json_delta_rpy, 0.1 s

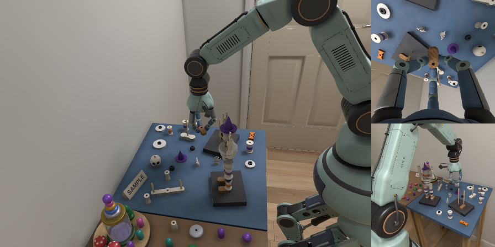R 474 -10 956, 0 0 -100, 100 -4 0, 18, tips 0 -17 147, 15 9 147, -13 8 146. Base. Camera 303 760 1549, 23 -78 -59, -97 -23 -8

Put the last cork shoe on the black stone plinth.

{"arm": {"position": {"x": -1.9, "y": -5.5, "z": 2.4}, "rotation": {"roll": 0.1, "pitch": -0.2, "yaw": 4.1}, "grip": 0.02}}
